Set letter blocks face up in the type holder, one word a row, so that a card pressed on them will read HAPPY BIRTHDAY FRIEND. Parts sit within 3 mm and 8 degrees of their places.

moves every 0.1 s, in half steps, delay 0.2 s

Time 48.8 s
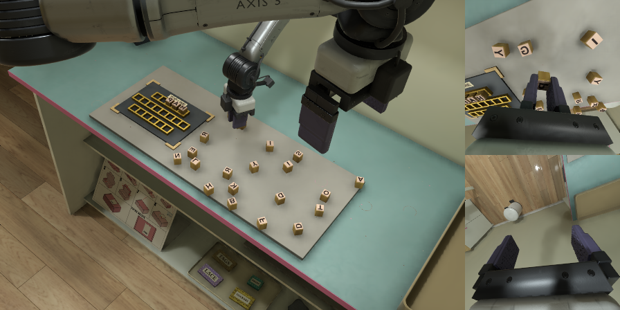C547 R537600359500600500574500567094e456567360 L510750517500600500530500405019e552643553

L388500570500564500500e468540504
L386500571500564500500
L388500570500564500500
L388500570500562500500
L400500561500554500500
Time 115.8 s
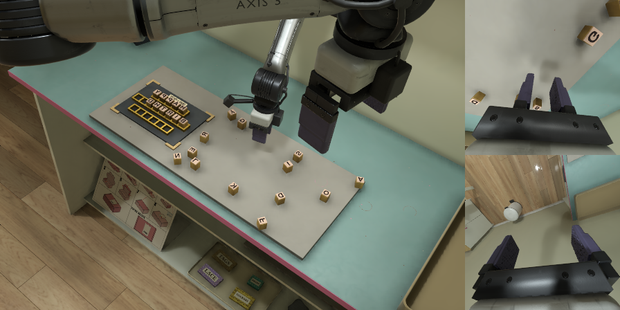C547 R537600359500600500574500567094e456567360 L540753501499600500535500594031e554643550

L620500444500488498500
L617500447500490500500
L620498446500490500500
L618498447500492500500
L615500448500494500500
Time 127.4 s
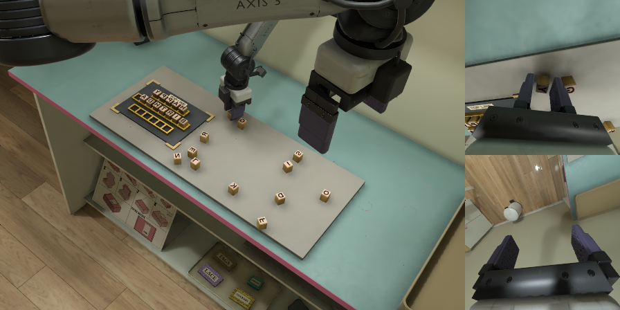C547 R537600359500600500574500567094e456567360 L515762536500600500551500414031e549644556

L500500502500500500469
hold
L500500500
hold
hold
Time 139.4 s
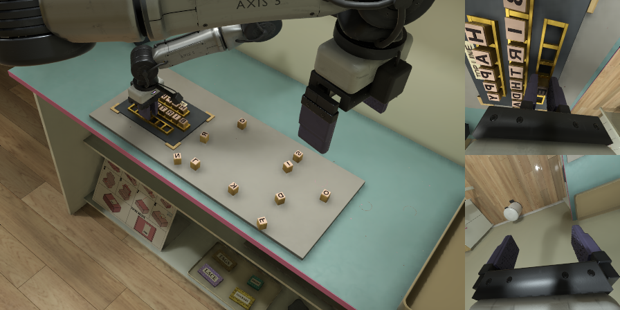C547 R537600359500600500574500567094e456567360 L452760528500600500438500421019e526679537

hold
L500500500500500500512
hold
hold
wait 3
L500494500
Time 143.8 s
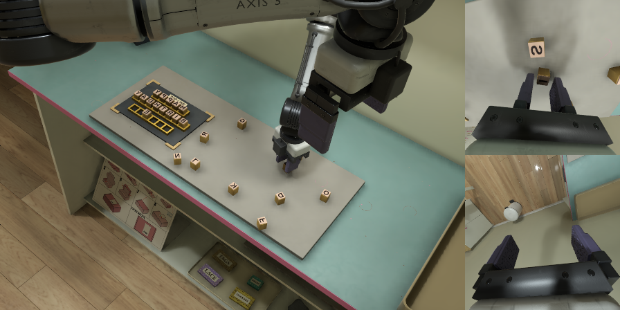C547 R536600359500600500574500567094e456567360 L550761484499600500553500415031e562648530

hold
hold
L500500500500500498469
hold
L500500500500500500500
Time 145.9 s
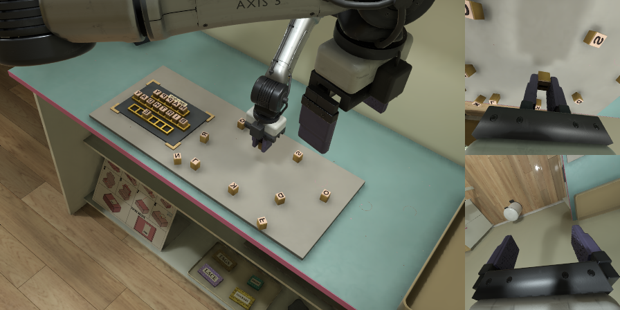C547 R537600359500600500574500567094e456567360 L527750494500600500586500449019e556646544

L384500548500430500500e453534535
L383502551500430500500e445538537
L382500549500432500500e439538536
L382500549500430500500e431536538
L382500549500430500500e426534540
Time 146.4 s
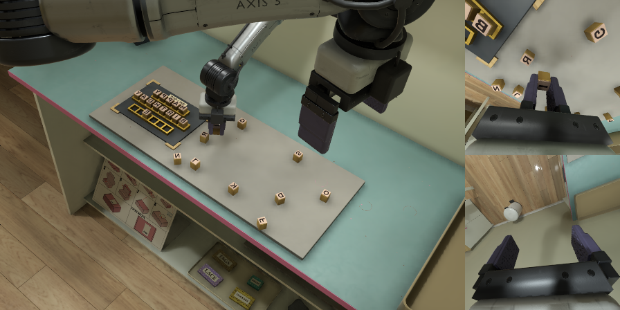C547 R537600359500600500574500567094e456567360 L493750509500600500599500517019e543655553

L383500551500430500500e419532539
L386500548500434500500
L399500542500440500500
L416502534500450500500
L442506525500464500500
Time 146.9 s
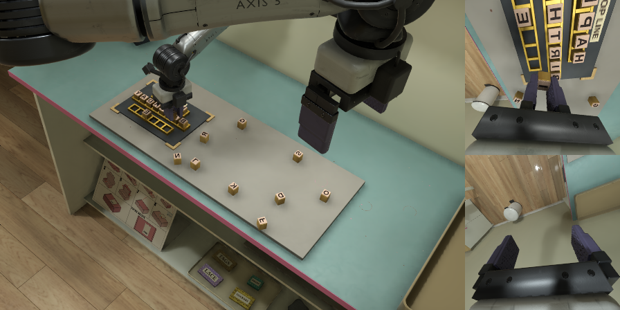C547 R536600359500600500574500567094e456567360 L464750521500600500572500569019e522663564

L465514515500480500500
L485526506500490500500
L494532501
L500528500
L502520500e501510489
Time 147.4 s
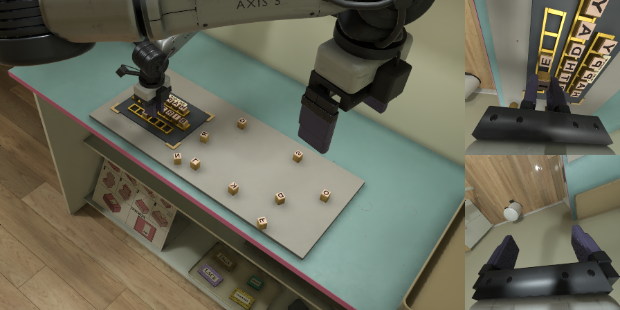C547 R536600359500600500574500567094e456567360 L457755524500600500562500579019e512665566

hold
hold
hold
hold
L500508500
L500514500
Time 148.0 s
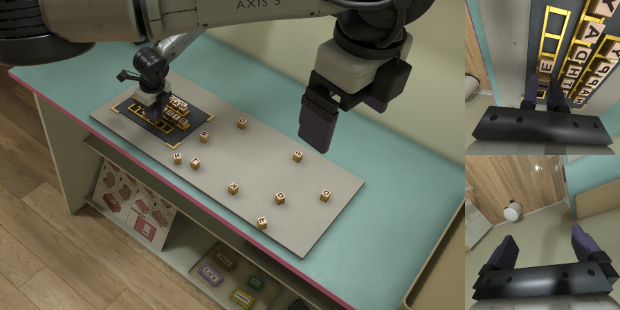C547 R537600359500600500574500567094e456567360 L457757524500600500562500579019e513667565

L500516500
L500516500
L500510500
hold
hold
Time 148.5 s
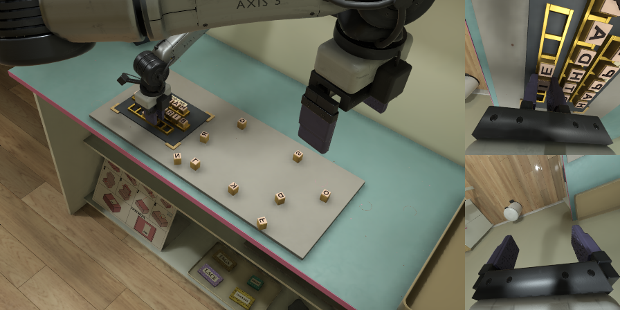C547 R537600359500600500574500567094e456567360 L457761524500600500562500579019e512668564

L500502500500500500512
hold
hold
hold
hold
hold
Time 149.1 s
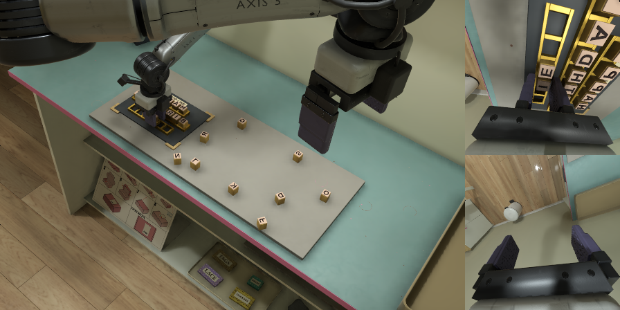C547 R537600359500600500574500567094e456567360 L457761524500600500562500579031e512668564

L498492500
L498480500
L504468499500504500500
L512464497500512500500
L521470495500524500500
L532486490500540500500
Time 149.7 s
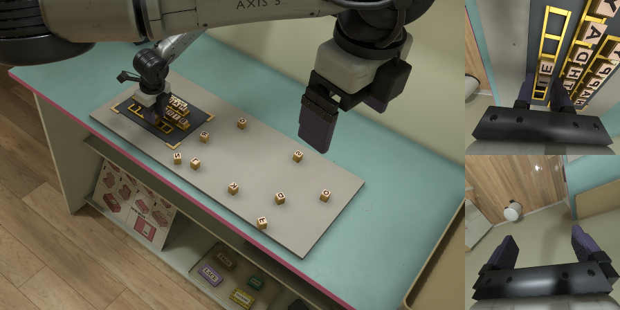C547 R536600359500600500574500567094e456567360 L458756524500600500563500577031e514666565

L547498484500556500500e553496474
L562500478500568500500e566492467
L576500474500574500500e572486465
L582500475500574500500e572480467
L582500473500574500500e568476466
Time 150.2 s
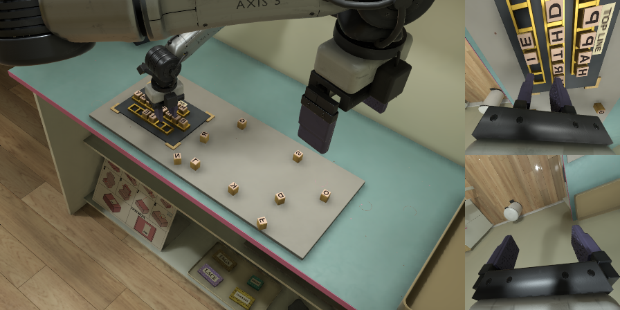C547 R537600359500600500574500567094e456567360 L472753519500600500594500533031e528663559

L578500474500574500500
L568500476500570500500
L555502482500564500500
L540502488500550500500
L527504493500532500500
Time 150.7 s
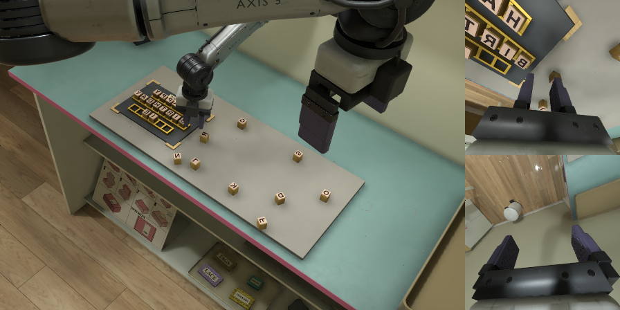C547 R537600359500600500574500567094e456567360 L490753513500600500597500475031e543657551

L514506497500518500500
L503510497
L500510498
hold
hold
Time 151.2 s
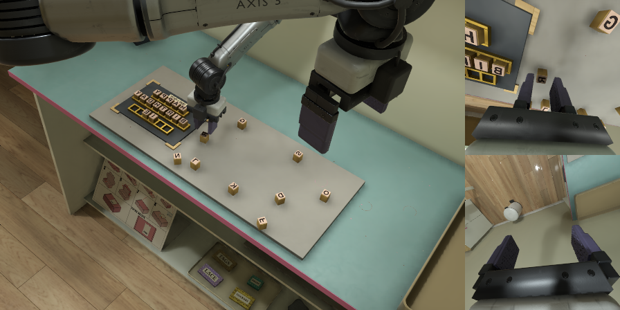C547 R537600359500600500574500567094e456567360 L495755511500600500589500454031e545656549

hold
L500508500500504500500
L500516500500506500500
L500524500500506500500
L500528500
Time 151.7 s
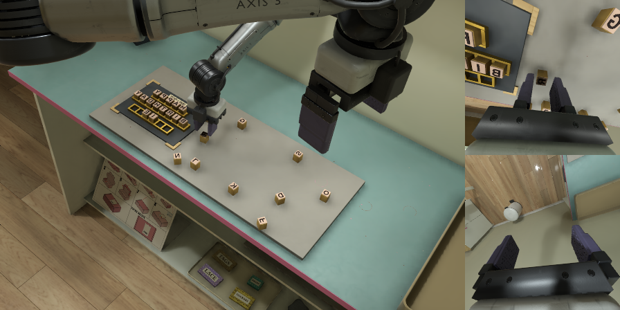C547 R537600359500600500574500567094e456567360 L495757511500600500588500452031e545657548

L500526500
L500516500
L500506500
L500502500
hold
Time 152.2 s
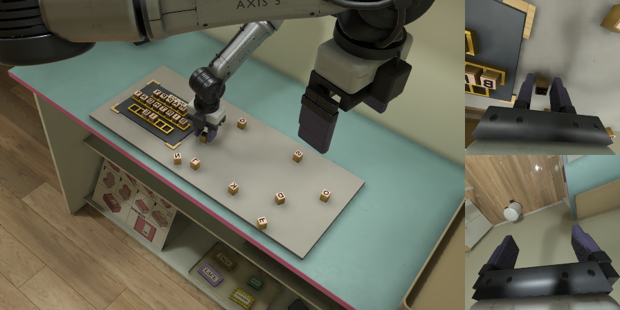C547 R537600359500600500574500567094e456567360 L495762511500600500587500451031e543660547

L500500500500500500469
hold
hold
hold
hold
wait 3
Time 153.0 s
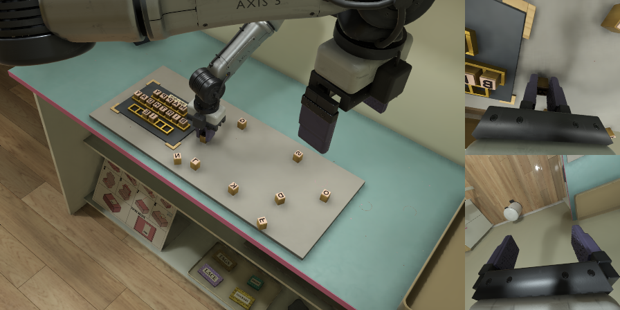C547 R537600359500600500574500567094e456567360 L495762511500600500587500451019e543660547

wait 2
L500486500
L500468500
L499450502500504500500e518474508
L495442503500512500500
L486456503500530500500
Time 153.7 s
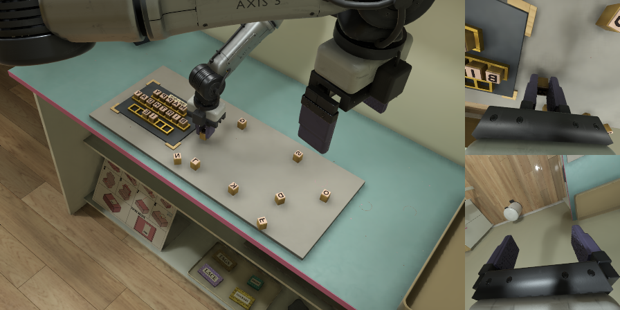C547 R537600359500600500574500567094e456567360 L494756511500600500587500450019e545657548

L477478506500548500500
L465492507500564500500
L457498509500574500500
L445500512500578500500
L438500516500578500500e488538468
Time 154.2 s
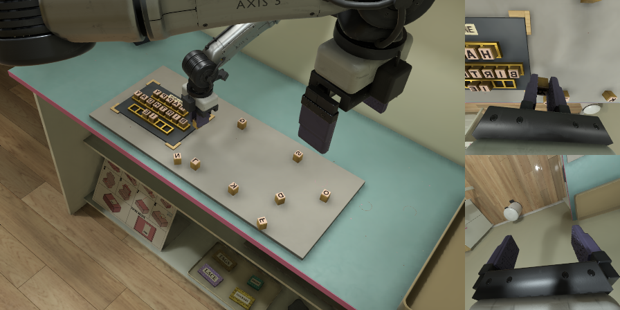C547 R537600359500600500574500567094e456567360 L486750513500600500549500413019e546657546

L434500517500578500500e484542463
L434500517500580500500e479544460
L440500515502580500500
L448500513502578500500e474534478
L457500511500572500500e475526490
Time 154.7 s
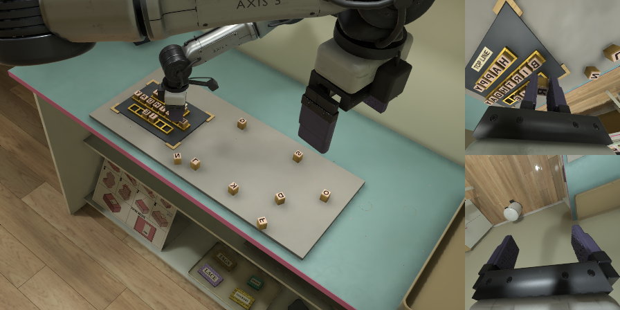C547 R537600359500600500574500567094e456567360 L469750518500600500478500402019e542668537

L466502511500562500500e477518500
L479508505500546500500e483514498
L486514503500528500500
L494524501500514500500
L500532500
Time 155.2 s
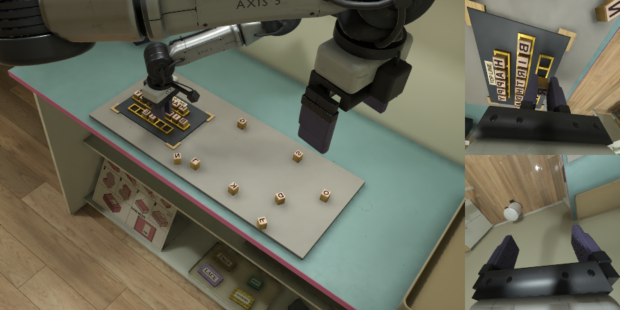C547 R537600359500600500574500567094e456567360 L463751520500600500440500420019e536673535

L502530500
L500520500
hold
L500502500
hold
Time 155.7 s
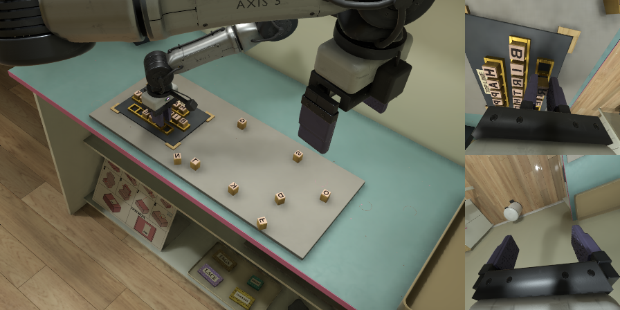C547 R537600359500600500574500567094e456567360 L463757520500600500438500421019e535675534

hold
L500506500
L500514502
L500516500
L500516500
hold
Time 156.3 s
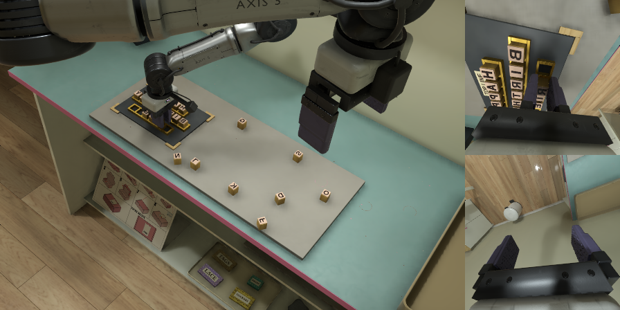C547 R537600359500600500574500567094e456567360 L463760520500600500438500421019e534676533

hold
hold
L500502500500500500512
hold
hold
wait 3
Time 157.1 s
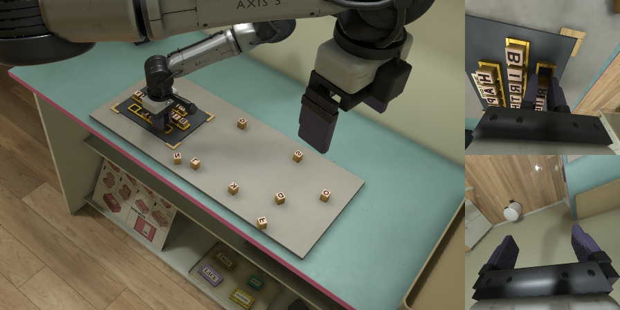C547 R537600359500600500574500567094e456567360 L463761520500600500438500421027e534676533

L500492500
L500478500
L503468495500496500500
L512464489500488500500
L524472473500472500500
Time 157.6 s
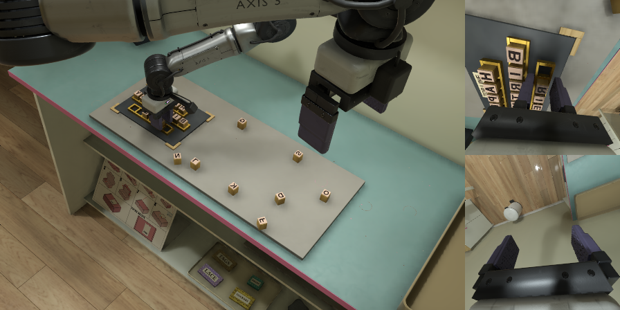C547 R537600359500600500574500567094e456567360 L463758520500600500438500421031e535675534

L537486458500456500500
L551498439500442500500
L564500426500430500500e526480497
L574500417500426500500e527482493
L577500412498424500500e523484492
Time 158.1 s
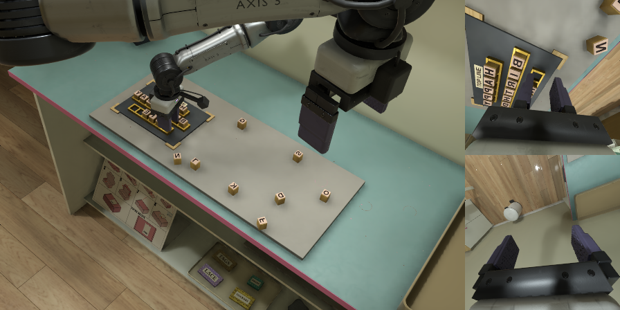C547 R536600359500600500574500567094e456567360 L474753507500600501478500402031e540670536

L577500412500424498500
L577500412500424500500
L575502413500424500500
L577500414500424500500
L575500413500426500500
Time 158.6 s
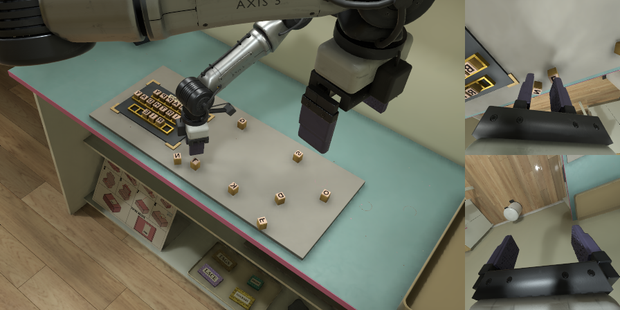C547 R537600359500600500574500567094e456567360 L494753483500600500547500412031e545667533

L576500410500426498500
L577500412500424498500e503510464
L577500412500424500500e503512462
L577500412500424500500e498516459
L573500413500424500500e495518456
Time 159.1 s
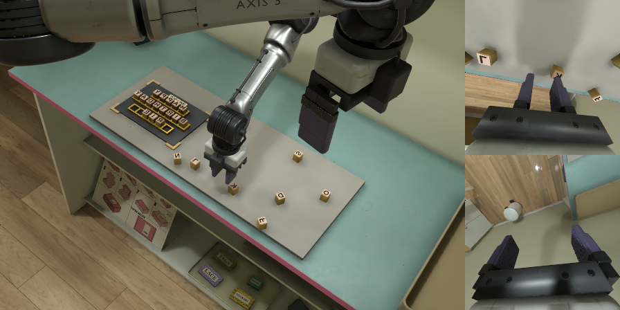C547 R537600359500600500574500567094e456567360 L512753462500600500590500457031e546669525

L567498423500428498500
L558500436500436498500
L541502452500452500500
L527504468498468500500
L514506484500482498500
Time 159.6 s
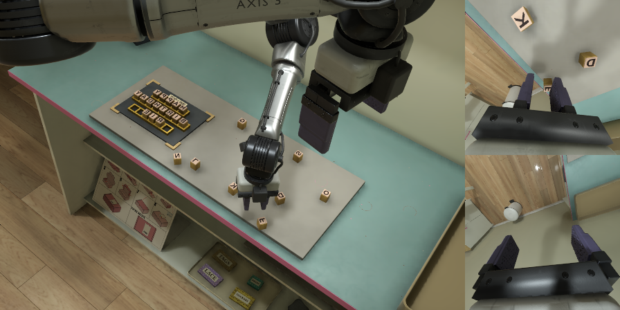C547 R537600359500600500574500567094e456567360 L530753441499600501597500523031e544674514

L505510495
L501508498
L500504500
hold
hold
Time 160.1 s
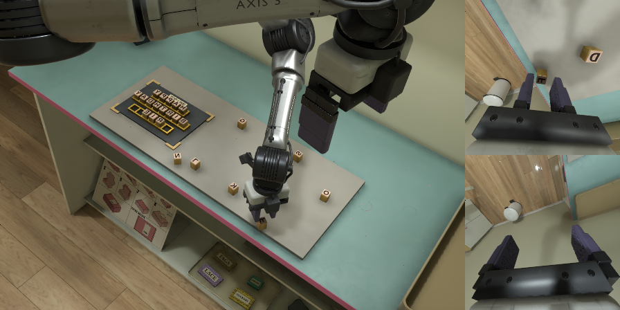C547 R537600359500600500574500567094e456567360 L532755439500600500595500531031e543675512

hold
L498508500
L498516500500502500500
L498526500
L500530500
L500524500
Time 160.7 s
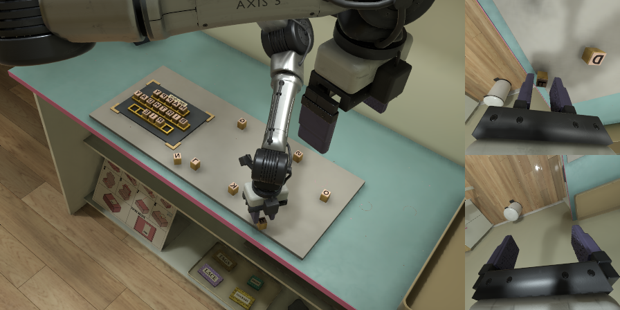C547 R537600359500600500574500567094e456567360 L532759439500600500596500530031e541676511

L500516500
hold
hold
hold
L502500500500500500469
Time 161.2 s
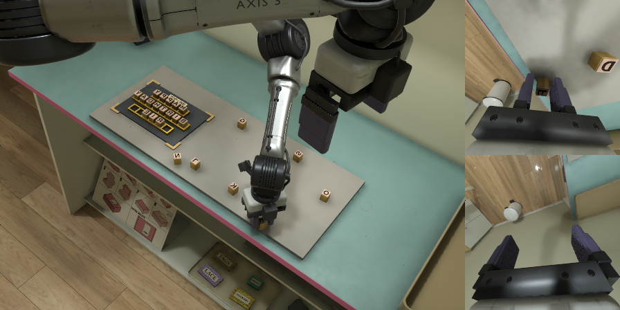C547 R537600359500600500574500567094e456567360 L532762439500600500596500530031e540677510

hold
L500500500
hold
hold
hold
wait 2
